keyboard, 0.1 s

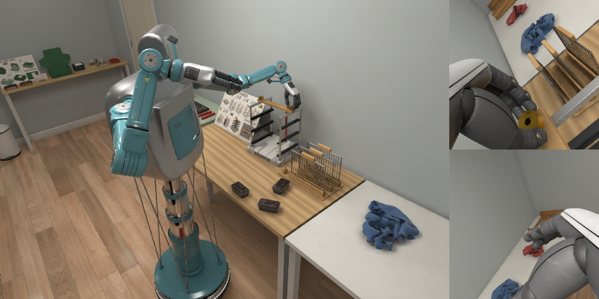R -24 322 922, 63 49 60, 69 -1 -72, 96, tips 15 -12 123, 21 106 124, 4 106 125. L 317 743 1617, 0 100 0, -62 0 79, 22, tips 18 -28 124, 24 -64 125, 6 -65 125. Base. Camera 1871, -4 52 85, 100 8 0

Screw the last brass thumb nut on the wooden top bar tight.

L> a1 w1 e5 z2 middle 0 -1 0
